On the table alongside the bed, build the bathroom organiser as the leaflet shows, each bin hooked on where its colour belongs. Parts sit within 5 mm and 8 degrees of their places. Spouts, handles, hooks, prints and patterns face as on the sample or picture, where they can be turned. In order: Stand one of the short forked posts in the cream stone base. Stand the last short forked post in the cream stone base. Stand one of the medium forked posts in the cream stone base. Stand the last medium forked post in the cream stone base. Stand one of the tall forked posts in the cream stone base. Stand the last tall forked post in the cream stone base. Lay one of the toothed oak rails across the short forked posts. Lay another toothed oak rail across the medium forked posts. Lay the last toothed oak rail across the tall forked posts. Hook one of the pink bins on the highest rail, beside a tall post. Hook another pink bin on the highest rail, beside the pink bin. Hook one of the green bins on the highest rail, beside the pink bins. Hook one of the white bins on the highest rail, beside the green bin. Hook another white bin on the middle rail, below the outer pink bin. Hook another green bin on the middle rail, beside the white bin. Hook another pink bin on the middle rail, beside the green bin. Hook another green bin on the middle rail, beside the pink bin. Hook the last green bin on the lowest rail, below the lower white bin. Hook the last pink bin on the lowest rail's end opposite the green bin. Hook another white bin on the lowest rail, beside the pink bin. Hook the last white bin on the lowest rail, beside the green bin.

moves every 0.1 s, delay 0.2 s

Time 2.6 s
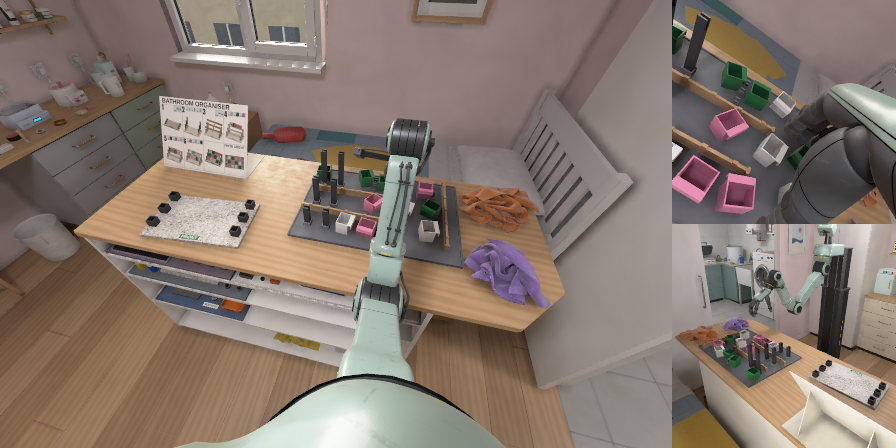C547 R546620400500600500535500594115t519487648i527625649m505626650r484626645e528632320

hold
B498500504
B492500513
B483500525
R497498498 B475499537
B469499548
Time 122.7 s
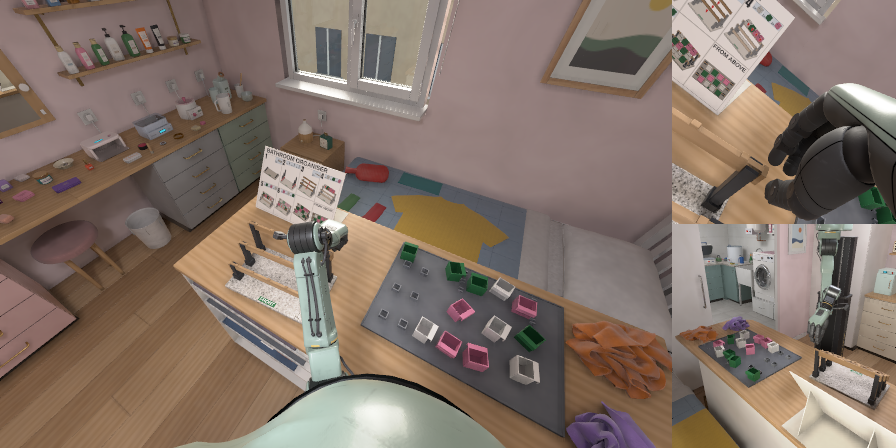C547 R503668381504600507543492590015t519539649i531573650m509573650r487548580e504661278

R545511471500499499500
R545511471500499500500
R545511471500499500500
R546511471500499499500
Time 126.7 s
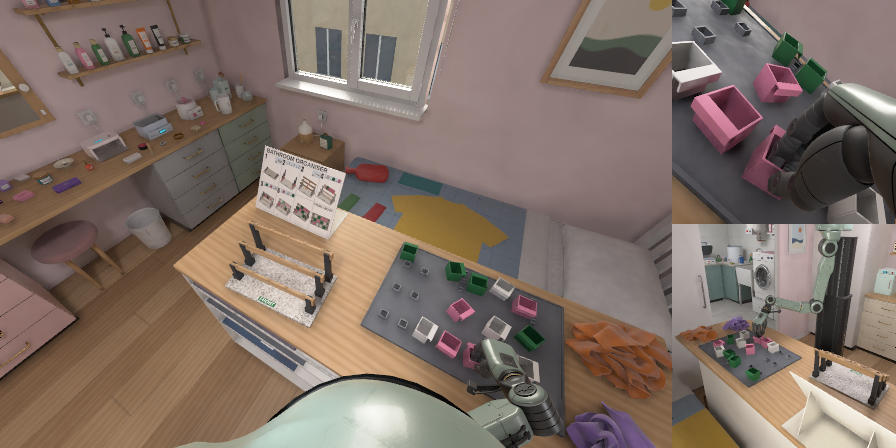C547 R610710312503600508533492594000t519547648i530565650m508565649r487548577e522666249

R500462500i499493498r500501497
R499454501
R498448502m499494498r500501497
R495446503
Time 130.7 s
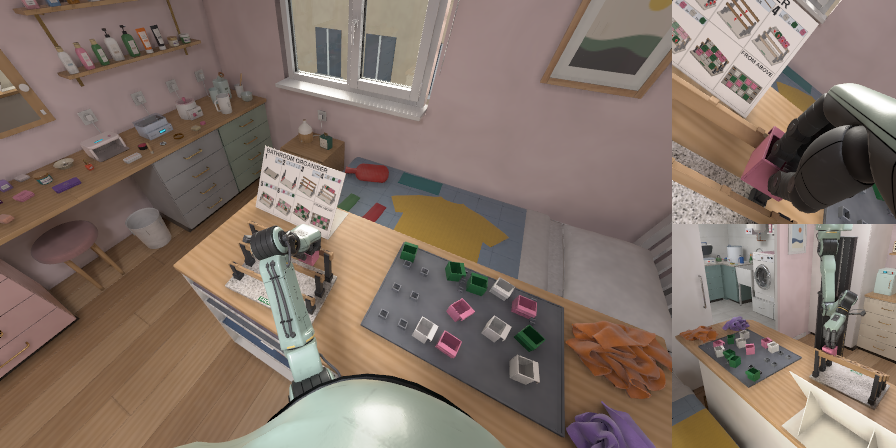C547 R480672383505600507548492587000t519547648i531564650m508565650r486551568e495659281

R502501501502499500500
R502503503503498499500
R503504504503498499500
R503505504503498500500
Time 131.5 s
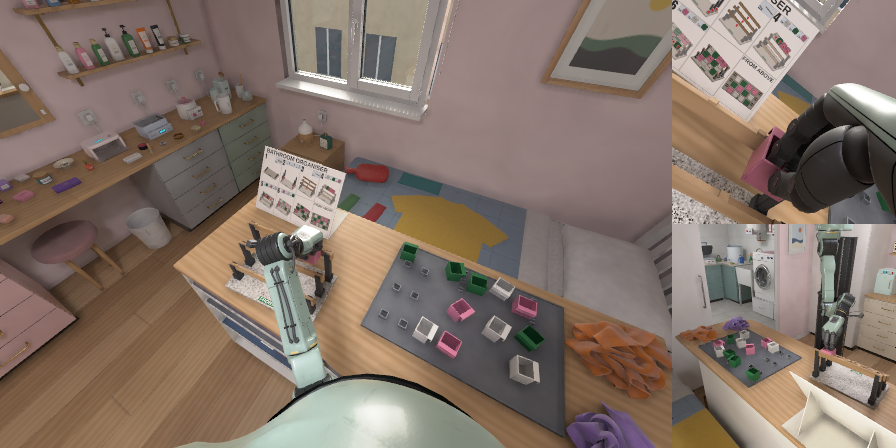C547 R481675385505599512545487589000t519547648i531564650m508565650r486551568e497660278

R500506498
R499505498
hold
hold
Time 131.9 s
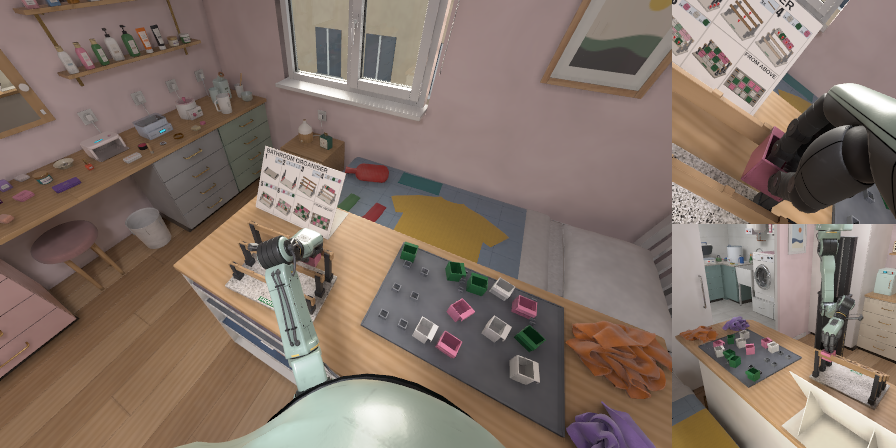C547 R482678385505599512545487588000t519547648i531564650m508565650r486551568e498661276

hold
Rt500506499i499497499m500497499
Rt500501500i500500501m500499500
Rt500499500i500501500m500501500
hold
Rt500499499i500501499m500501499
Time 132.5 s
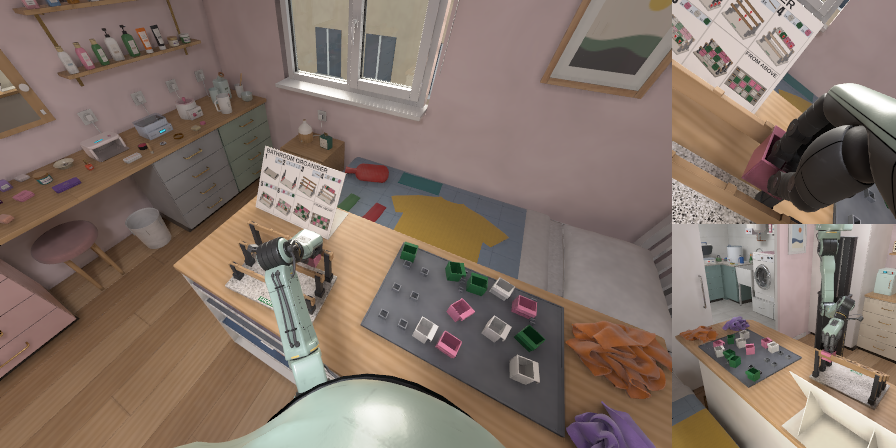C547 R481679385505599512545487588000t519546649i531565650m509565650r486551568e498661276

Ri500502500m500502500
Rt500495500i500505500m500506500r500500501
Rt500495500i500506500r500498505
Rr500499506
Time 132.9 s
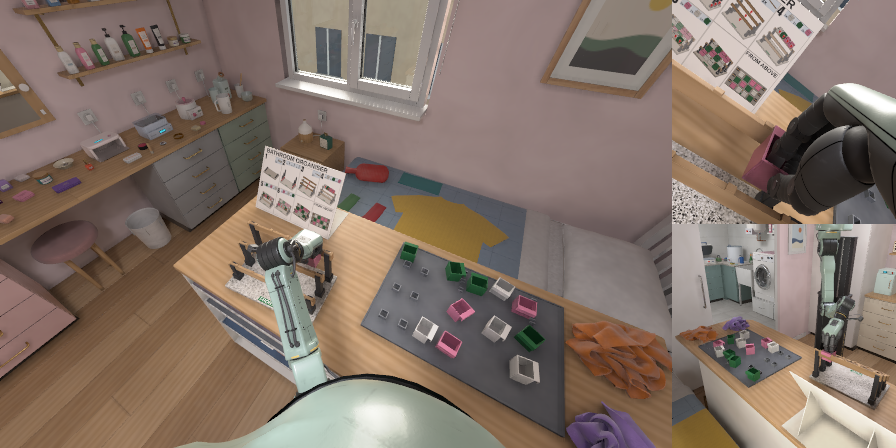C547 R481679385505599512545487588003t519545648i531566650m508567649r486551568e498661276

Rt500499500r500499506
R501494500i500501500m500502500r500499506
R501485500t501500501r500499505
R506477498500503500500r500499504
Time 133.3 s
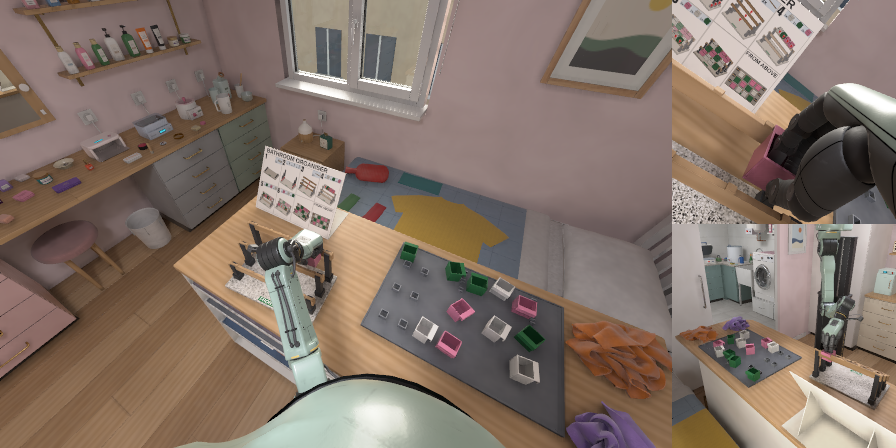C547 R481679385505599512545487588013t519540648i531572650m508571649r486550574e498661276

R515473493500507500500
R526480487499511500500
R535492482499515500500
R540502479499518500500
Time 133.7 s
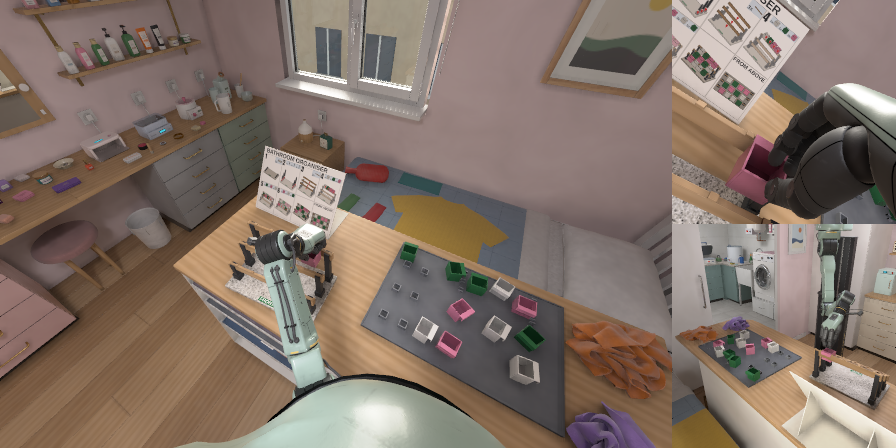C547 R485670383505599512549487586014t520540649i531572650m508573649r487549579e497660278

R542507478499519500500
R541509479499519499500
R541510479499519499500
R541510479499519500500
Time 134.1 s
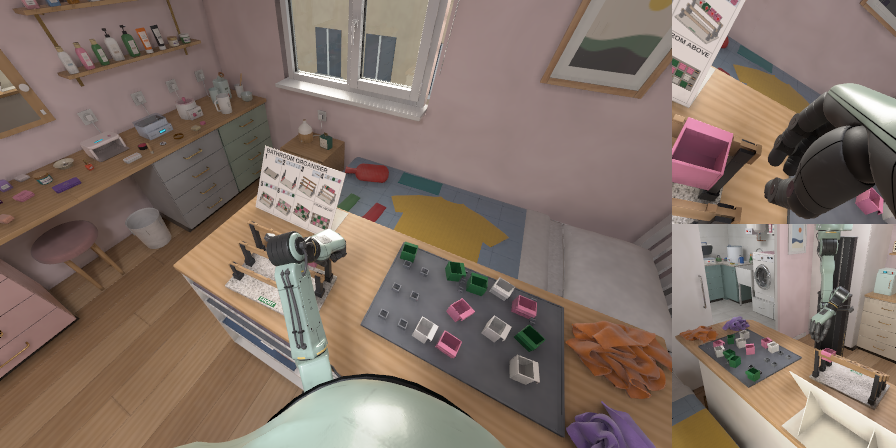C547 R501669375507599510569488571014t520540649i531572650m508573649r487548579e500662275

R542511478499519500500
R542511478499519500500
R542511479499519499500
R541512479499518499500
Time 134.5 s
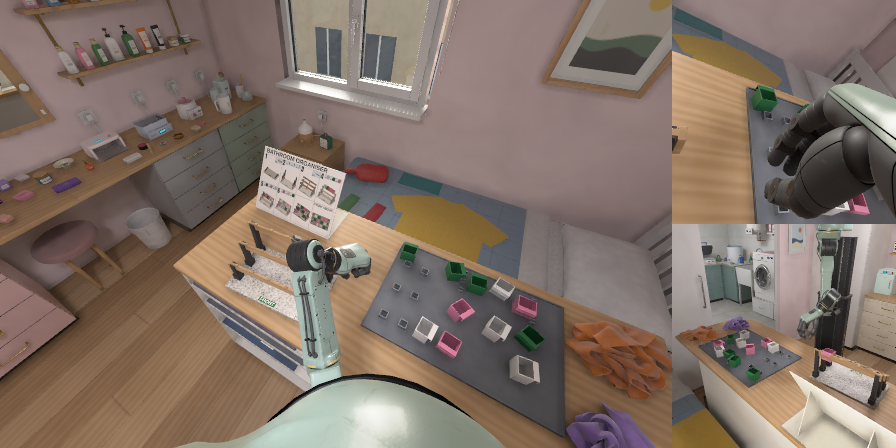C547 R519673365509599507587489549014t520540649i531572650m508573649r487548579e505663270

R541512479499518500500
R542512479499519500500
R542512479499519500500
R542512479499519500500
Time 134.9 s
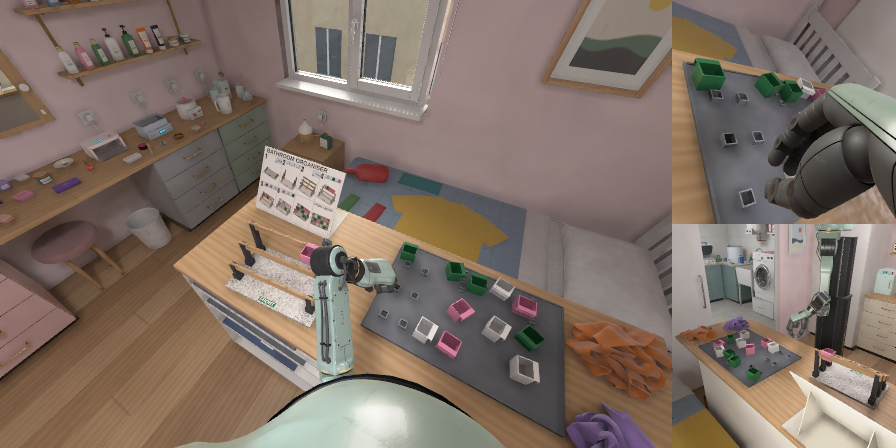C547 R538678356510599503597490523014t520540649i531572650m508573649r487548579e508664267

R541512479500519499500
R541512479500518499500
R542512479499518500500
R542512479499519500500
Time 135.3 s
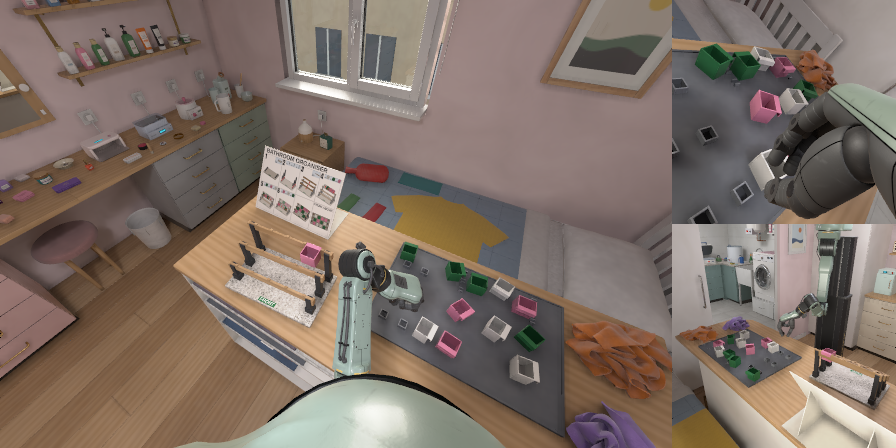C547 R556683346509600500599491494014t520540649i531572650m508573649r487548579e512665266

R542512479500519499500
R542513479500518499500
R542513479500518500500
R541513479500519500500
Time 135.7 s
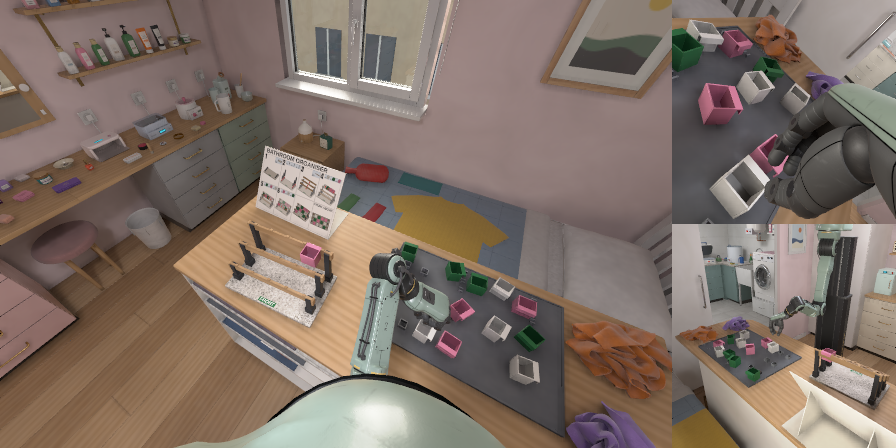C547 R574689337508600497594491467014t520540649i531572650m508573649r487548579e516664267

R540514480499518499500
R535515483499515499500
R525515488500511500500
R514511493500506500500
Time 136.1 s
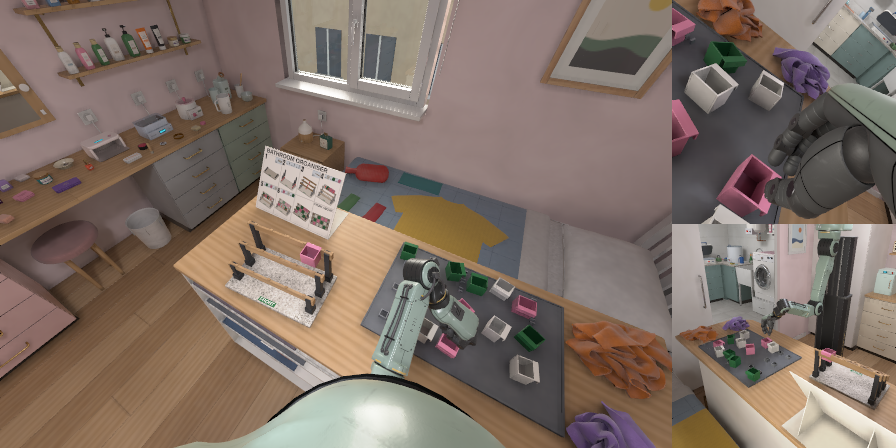C547 R592695327506600495581492442014t520540649i531572650m508573649r487548579e523663271

R505504497500502499500
hold
hold
hold
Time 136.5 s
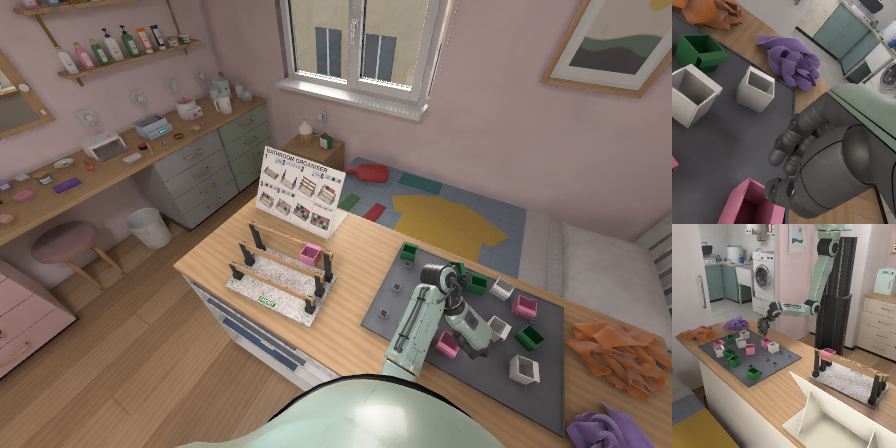C547 R600699323506600494574492434014t520540649i531572650m508573649r487548579e526662272

R500510501
R500519501
R499521501
R499518501t500503500i500498500m500499500
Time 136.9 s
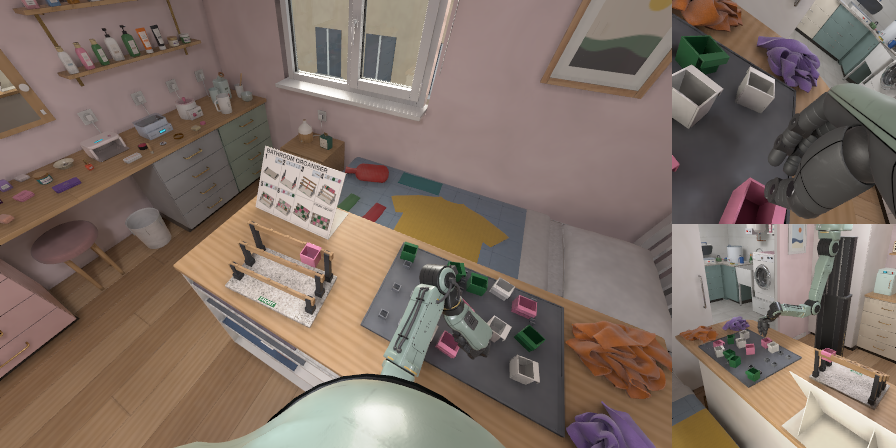C547 R600701324506600494574492434014t520540649i531572650m508573649r487548579e526662272

R500514500t500506500i500495500m500496500
R500510500
R500505500t500506500i500495500m500496500
Rt500505500i500495500m500495500
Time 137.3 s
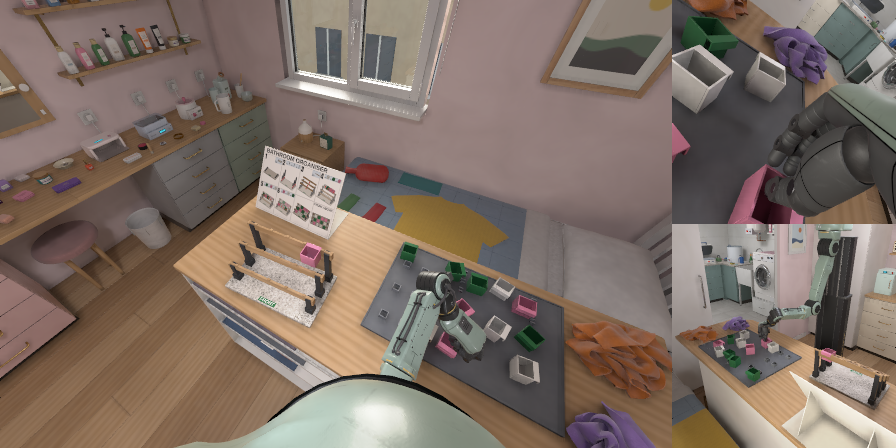C547 R600709324506600494574491434010t520543649i531570650m508572650r487548579e526662271

R500500500t500505500i500495500
Rt500500499i500499499m500498500
Rt500507498i499496499m499498499
Rt501512496i498494498m499496498r500500497
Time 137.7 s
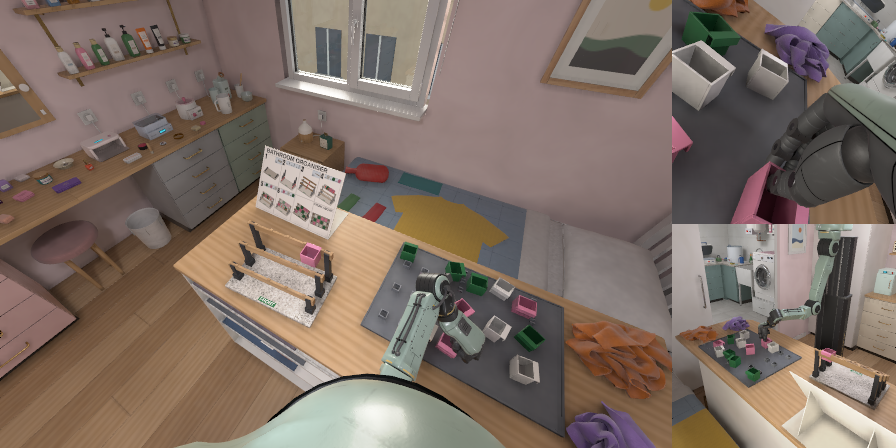C547 R600710324506600494574491434000t520547650i531566651m509567650r487548579e525662271

R500498500t501517494i498492497m499494497r500500496
R499491499500499500500
R499483498500496500500i499492497m500493497r500500497
R497479496500490500500t502515495r500500497
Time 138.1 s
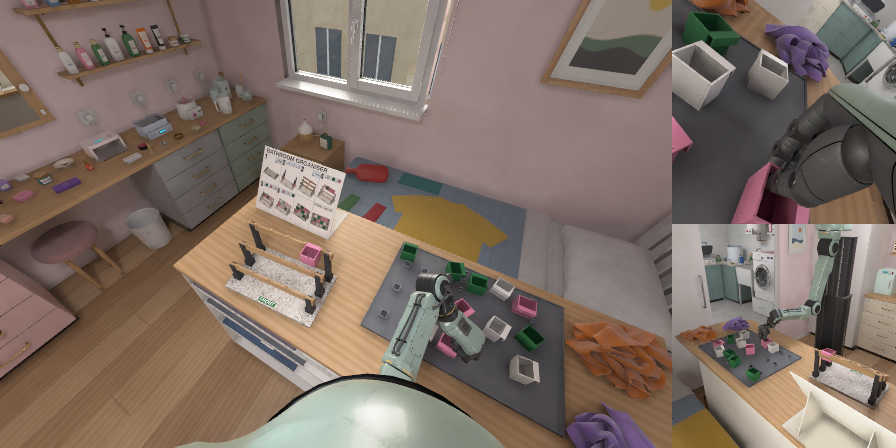C547 R599710324506600494574491434000t519548649i530565650m508567650r487549577e525662271

R496479494499485499500r500500497
R494479493499482499500r500501497
R493479494499482499500r500501497
R492480496499482499500
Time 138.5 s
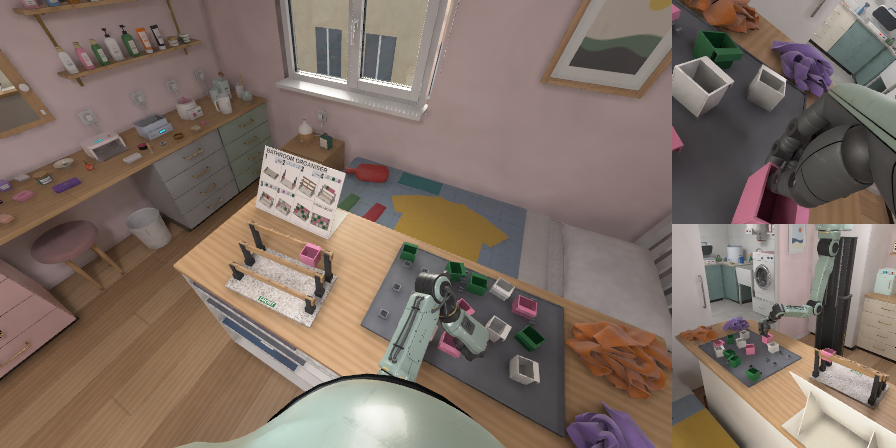C547 R598702322507600495583491445000t520549649i531565650m509567650r487549573e522664266

R491481499499482499500r500501497
R488481502500482500500
R485482504500482500500
R483483507499482499500r500502499
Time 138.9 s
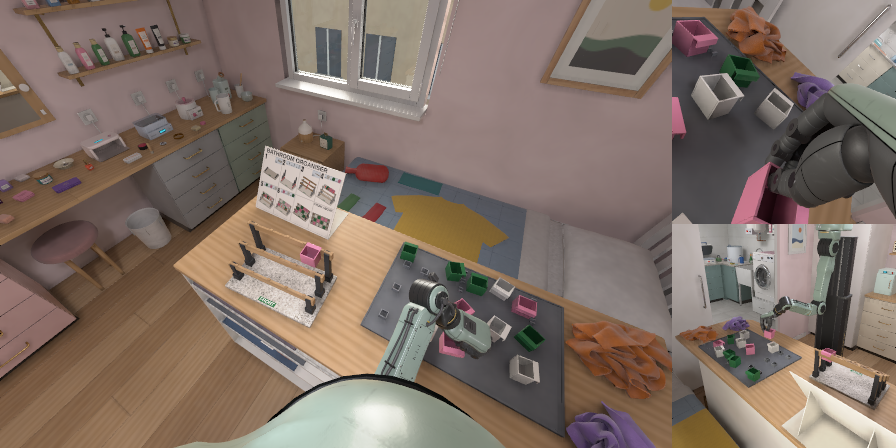C547 R595693321510599496595489471000t520549649i531565650m509567650r487550570e517666258

R481484510499482499500
R478485513500482500500
R475486515500482501500
R473487517500482501500
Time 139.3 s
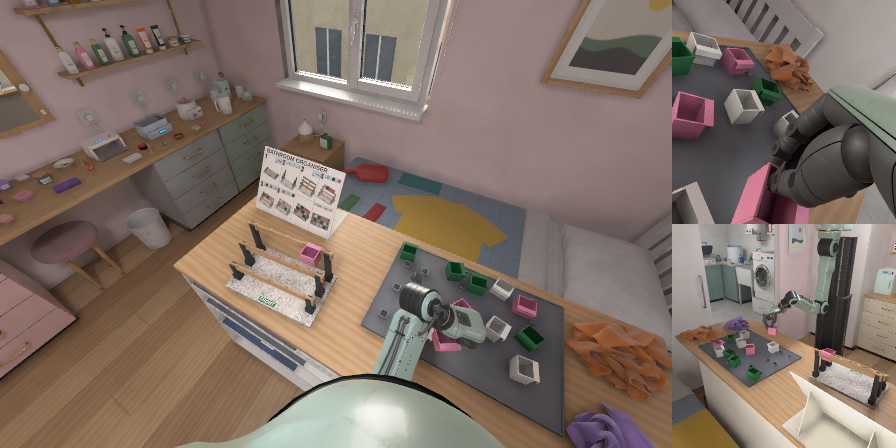C547 R588685324512599497599488498000t520549649i531565650m509567650r487552568e513666252

R471487520500482500500
R469487522500482500500
R468488522500482501500
R466489523500482501500
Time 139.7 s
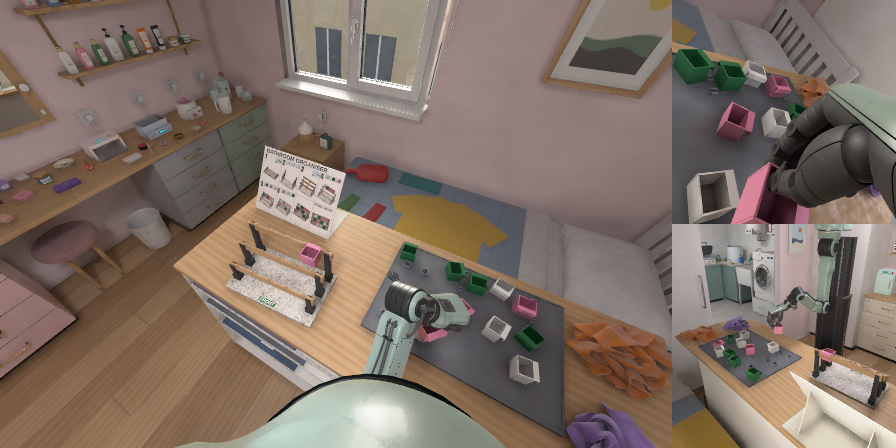C547 R576679332513599500596488526000t520549649i531565650m509567650r487552568e511667249

R464489525500482501500
R463490525500482501500
R462490526500482501500
R461490526500482500500
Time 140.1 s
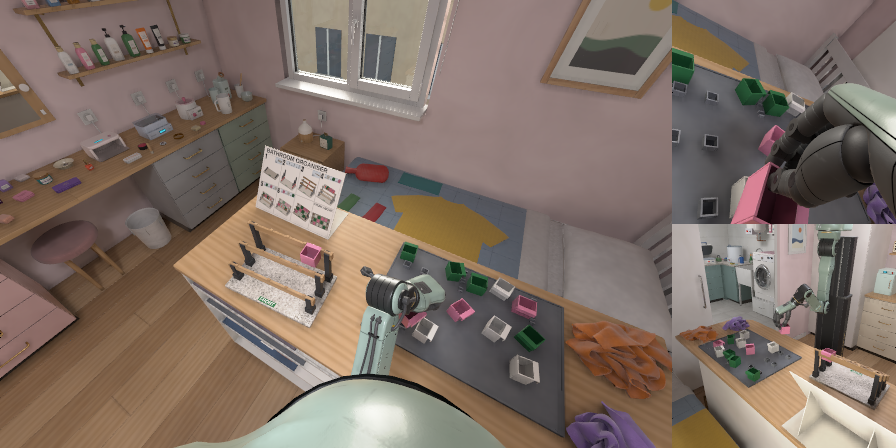C547 R561674342512599503585488551000t520549649i531565650m509567650r487552568e511667251

R460490526500482500500
R459491526499482501500
R459492525499482501500
R458492526500482501500
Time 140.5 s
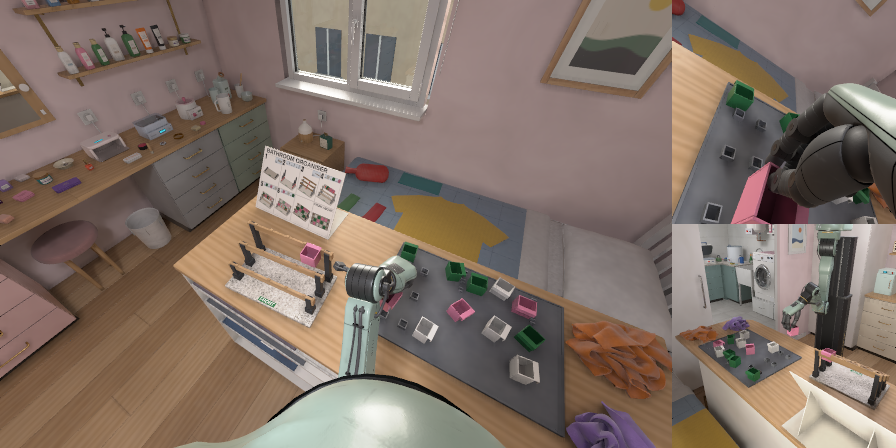C547 R543669353512599506568488573000t520549649i531565650m509567650r487552568e511666256

R458492526500482501500
R458492524499481501500
R458492524499481501500
R458493524500482501500
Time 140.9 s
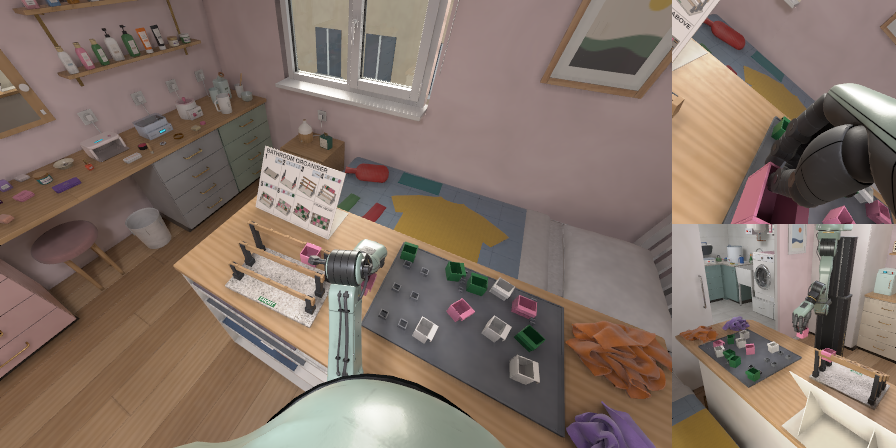C547 R525666365510599507545489589000t520549649i531565650m509567650r487552568e510665264

R458494523500482501500
R458494521499482501500
R459494520499482501500
R460495520499482501500
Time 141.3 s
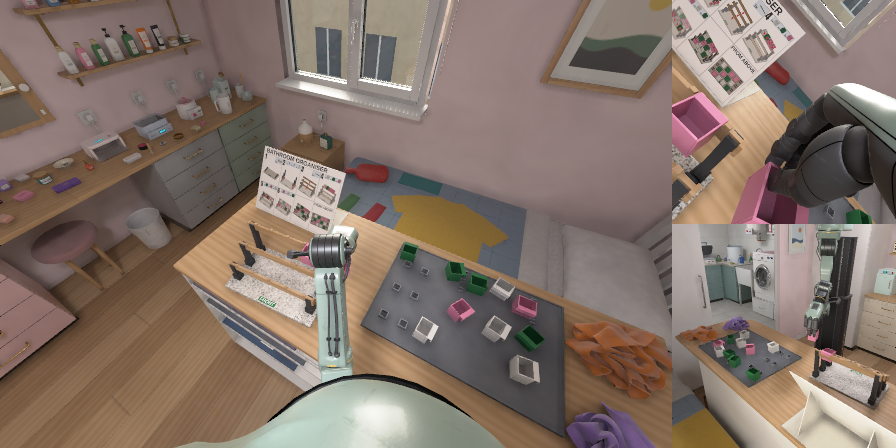C547 R506663375508599508518490598000t520549649i531565650m509567650r487552568e507663273

R462496519500482501500
R464497518500482501500
R465498517499482501500
R468499515499482501500
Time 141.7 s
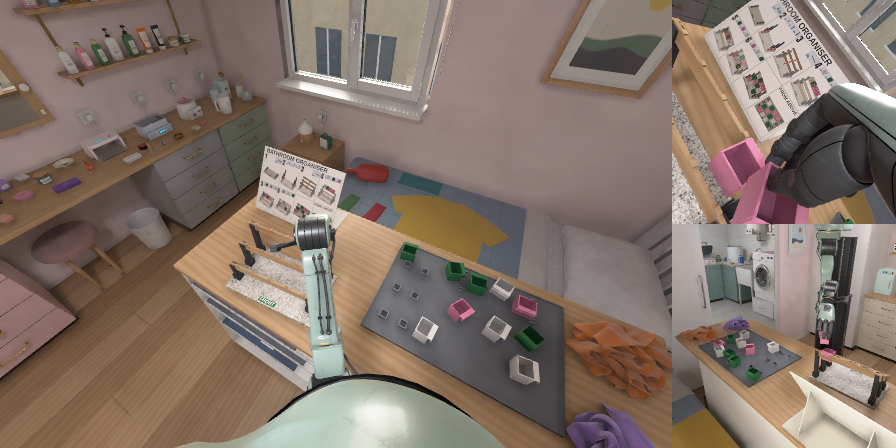C547 R488660383506599509491492599000t520549649i531565650m509567650r487552568e503659282

R471500514499482502500
R475502513499482502500
R478503512500482502500
R482504511500482502500
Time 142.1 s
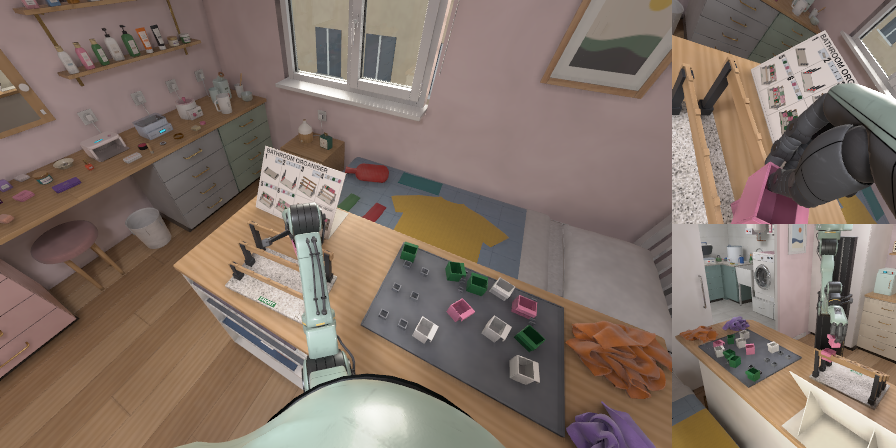C547 R473660390503600508464493593000t520549649i531565650m509567650r487552568e501655291

R485506509499482502500
R489507508499482502500
R493509508500482502500t503515495i497491497
R495510507500482502500
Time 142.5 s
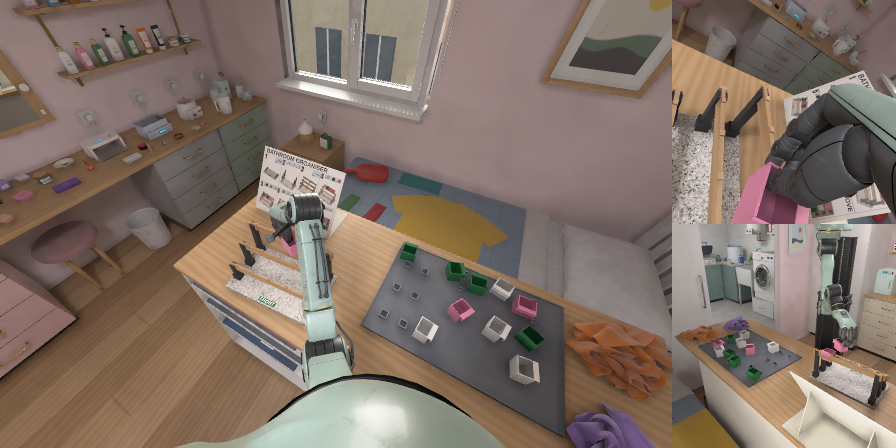C547 R464662394499600507439493579000t520549649i531565650m509567650r487552568e500652297

R496511506499483502500
R498510505499484502500
R499511504500485502500
R500511502500491502500
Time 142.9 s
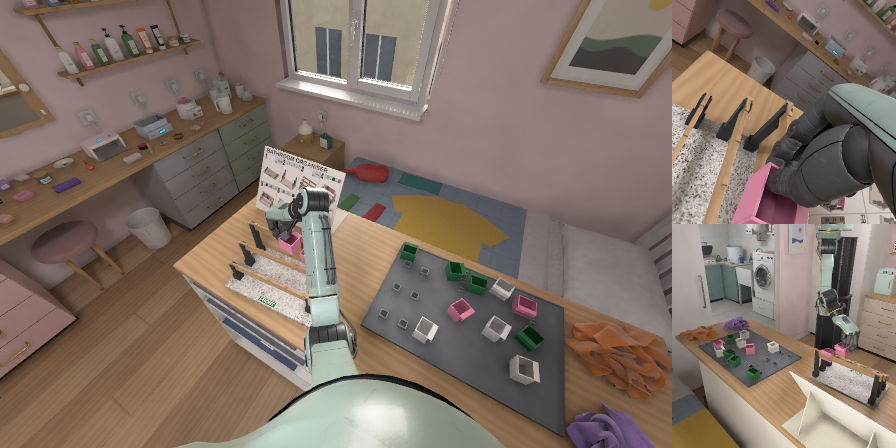C547 R461666397495600506420493560000t520548649i530564650m509566650r487552568e502648303

R500511501
R500506500500500500500
R500502499
hold
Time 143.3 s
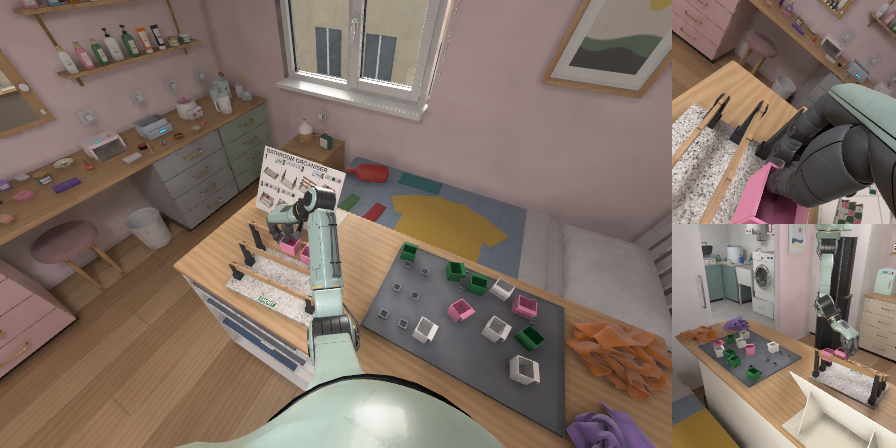C547 R461671398492600504413491548000t520548649i530564650m509566650r487552568e503646306

hold
R501503502499500499500
R503506503498500497500
R503506504
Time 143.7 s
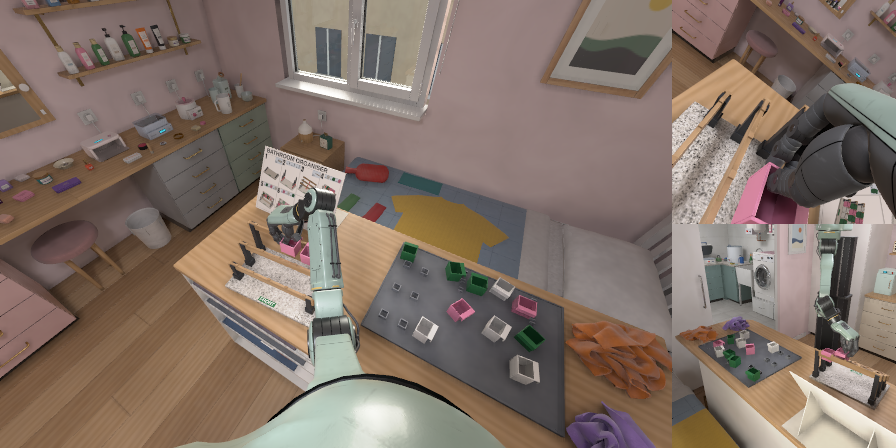C547 R461672398492600504413491548000t520548649i530564650m509566650r487552568e503647305

R502505504
R502506502
R501507500
R500508499
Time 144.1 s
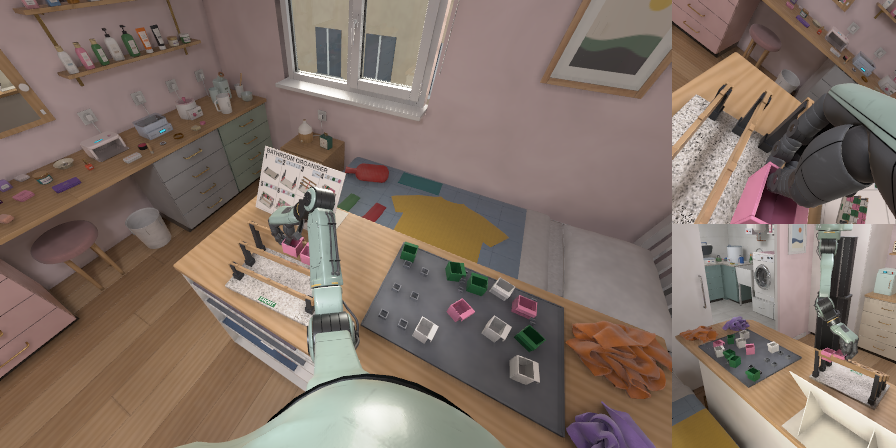C547 R462674400495600502412494548000t520548649i530564650m509566650r487552568e503645307

R499507499
R499505499
R499503499
hold
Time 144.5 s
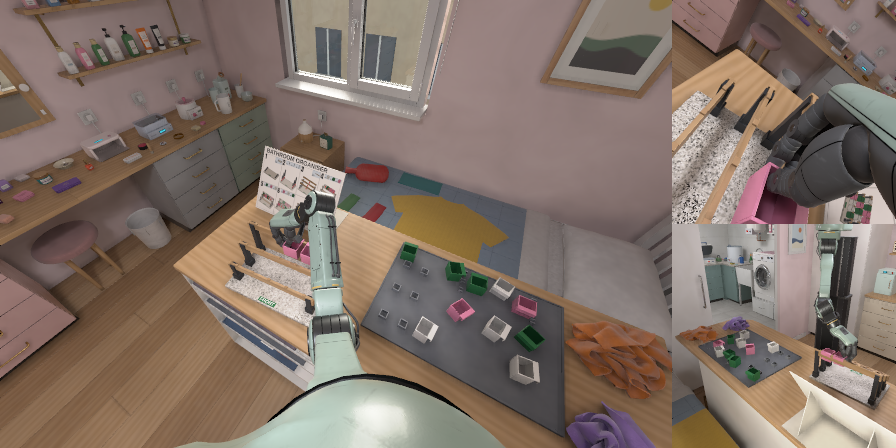C547 R462678400495600502412494548000t520548649i530564650m509566650r487552568e503646306

R500501499
hold
hold
Rt502511496i499494497m499495497
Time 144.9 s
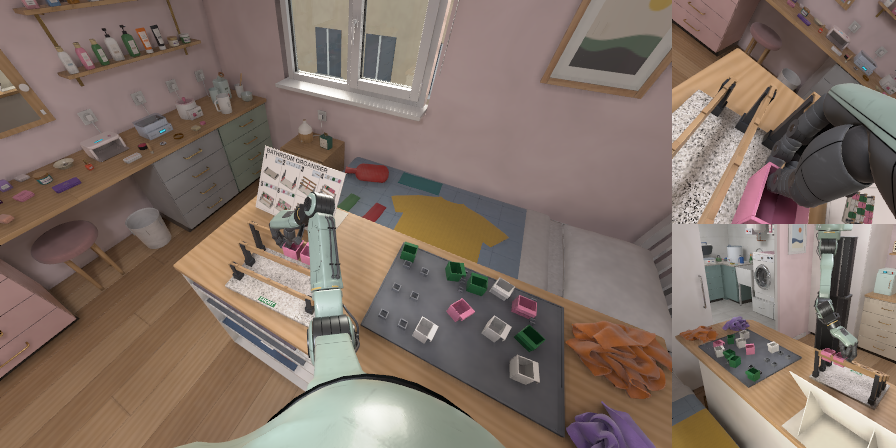C547 R462679400495600503412494548000t520548649i530565650m508566650r487552568e503646306

R500500500t501504499i500498499m500498499
Rt500499500i500501500m500501500
hold
Rt500499500i499501500m500501500
Rm500501500
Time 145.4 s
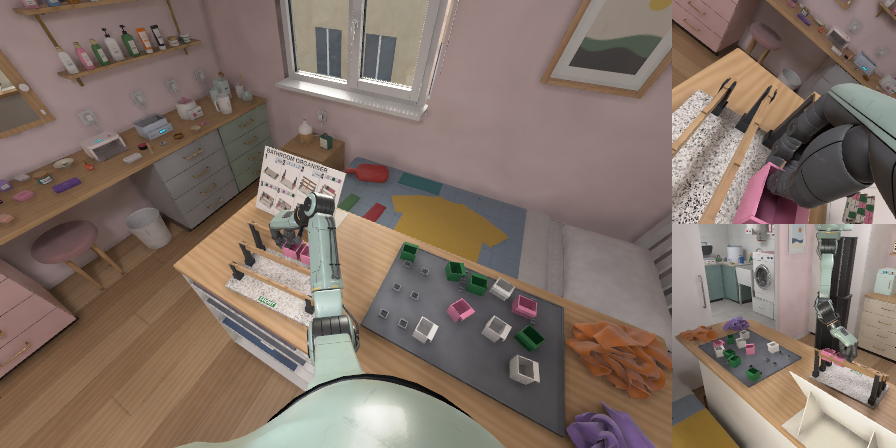C547 R462679399495600503412494548001t520547649i531566650m508567650r487552568e503647306

Rt500497500i500503500m500503500
Rt500493499i500506500m500506500r500498503
Rr500497507
Rt500496499m500503500r500497508
R500498500t500499500m499500500r500498507
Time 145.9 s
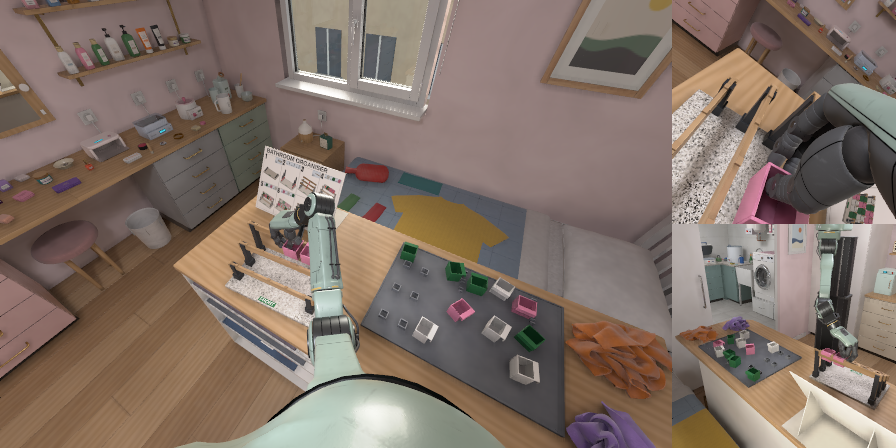C547 R462679399495600502412494548010t520542649i530570650m508572650r487551569e503647306

R500489500i501501499m500499500r500499505
R502480499500501500500
R511475496500506500500r500500502
R521476492500511500500
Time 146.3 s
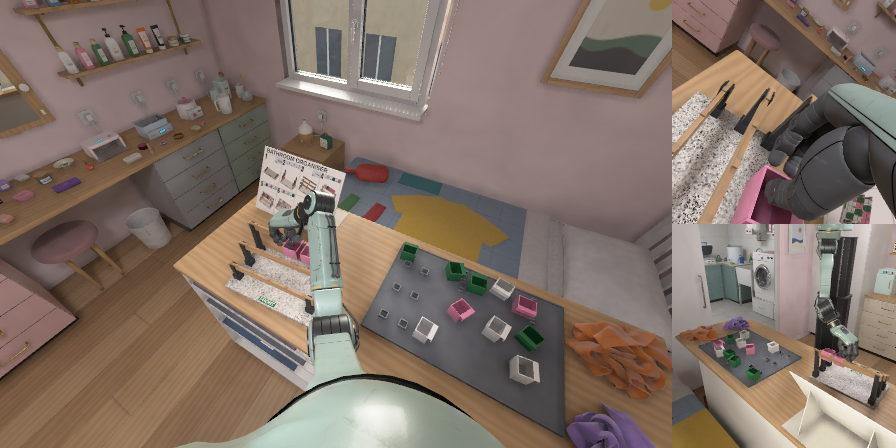C547 R462675399495600503413494548014t519540649i530573650m508573650r487548578e503646306

R529483489500515500500
R533490487500517500500
R535495487499518500500
R535497488499519500500
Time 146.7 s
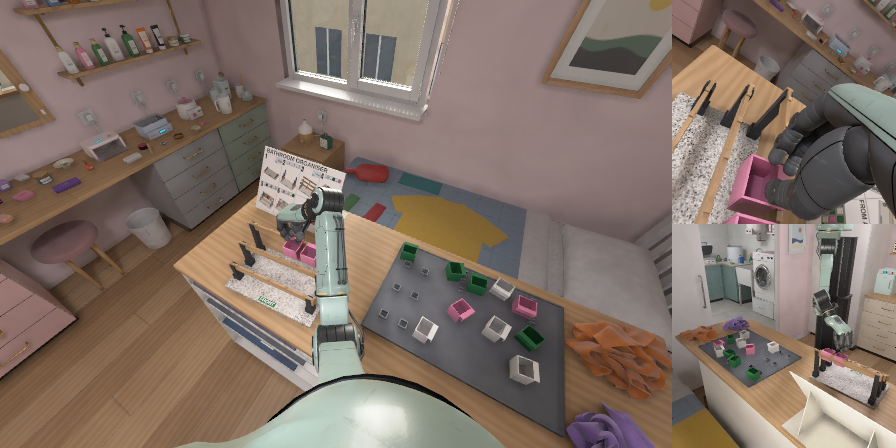C547 R472667396495600504423493563014t520540649i531573649m508573650r487548579e506649303

R535498488500519500500
R535499487500518499500
R535499486499518499500
R535499487499519500500
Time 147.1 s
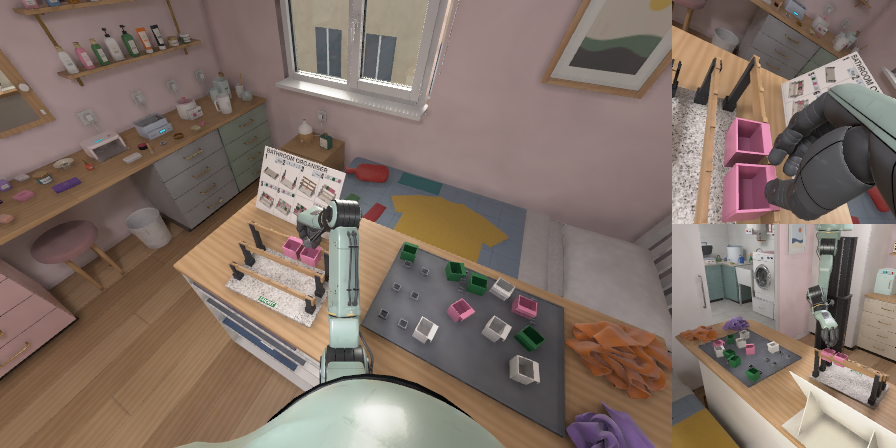C547 R487665390495600506444493583014t520540649i531573649m508573650r487548579e510655293

R535500488500518500500
R535500488500518499500
R535500487500519499500
R534500487500519499500
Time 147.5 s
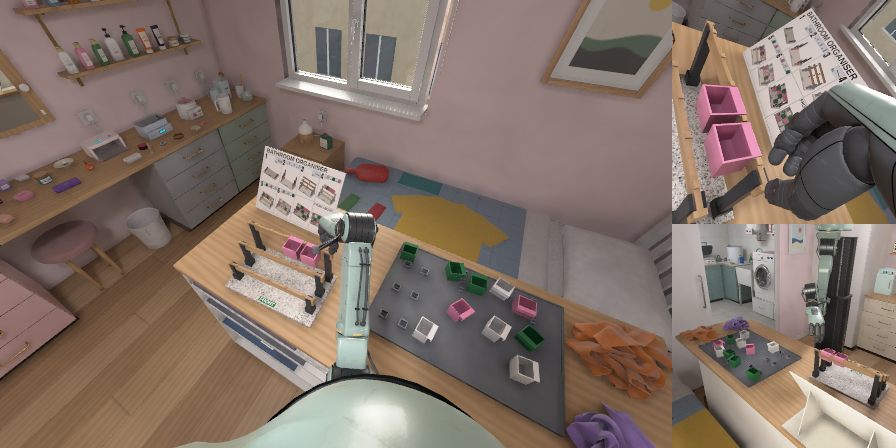C547 R503665385497600506469493595014t520540649i531573649m508573650r487548579e513659285

R534500487499518499500
R535500488499518499500
R535500488500519499500
R535500488500518499500
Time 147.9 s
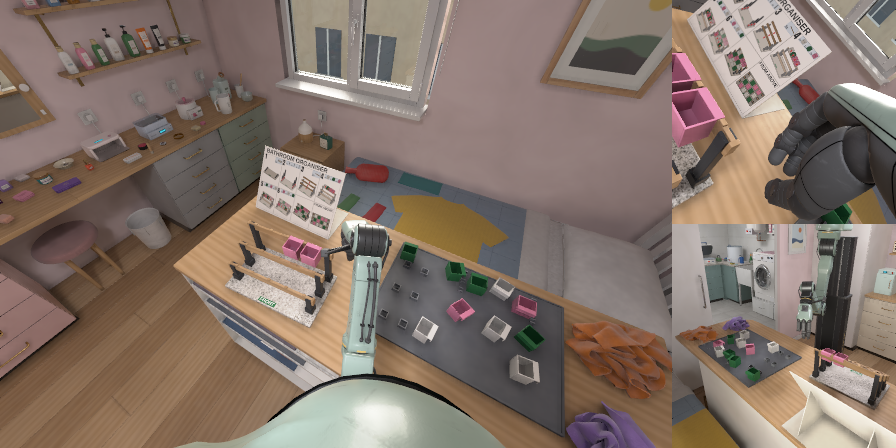C547 R518664379499600507497493600014t520540649i531573649m508573650r487548579e514661278

R535500487500518500500
R534499488500519500500
R534500488499519499500
R535500488499518499500
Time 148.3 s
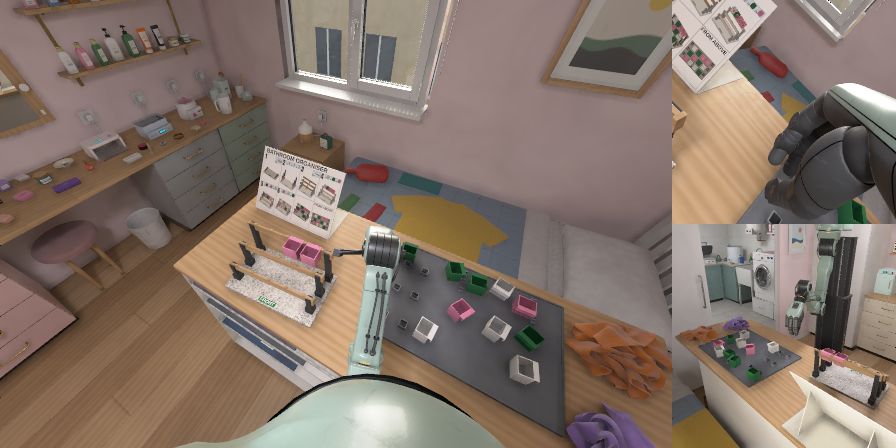C547 R534664373501600507526493596014t519540649i531573649m508573650r487548579e516663273

R535501488500518499500
R535501487500519499500
R534500487499519499500
R535500488499518499500
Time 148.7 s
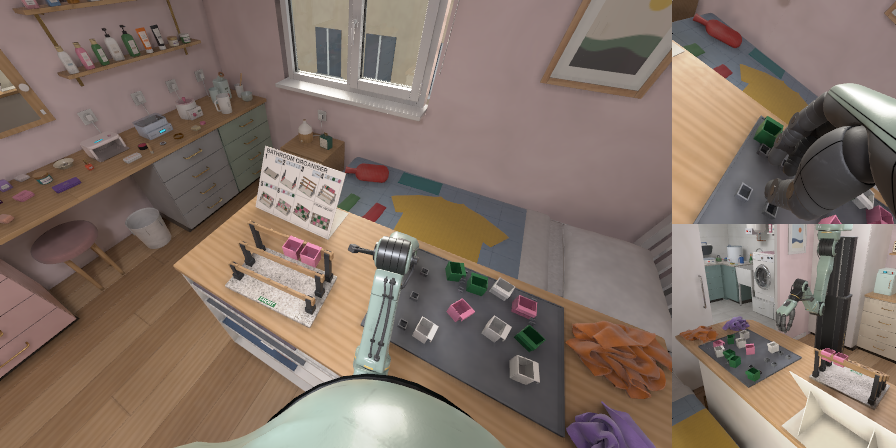C547 R549664368503600507552493585014t520540649i531573649m508573650r487548579e517663271

R535500489500518499500
R534500488500519499500
R534500488500519499500
R535501488500518499500
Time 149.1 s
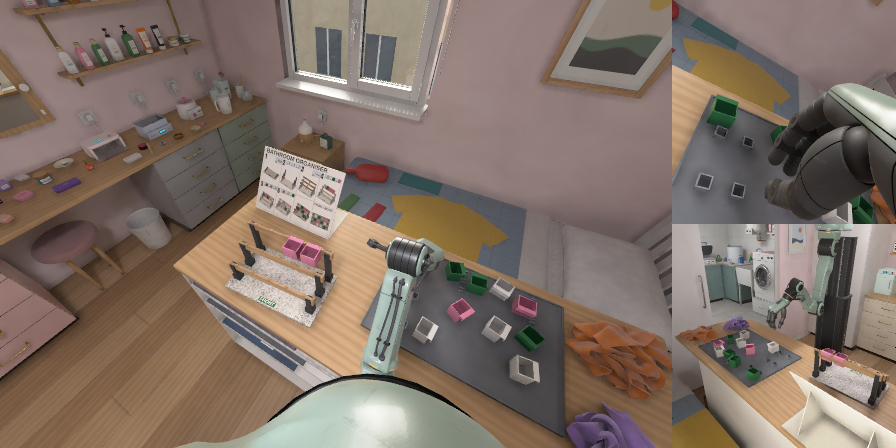C547 R565664362505600505574493567014t520540649i531573649m508573650r487548579e519663272

R535501488499518499500
R534500488499519500500
R534500488500519500500
R535500489500518499500
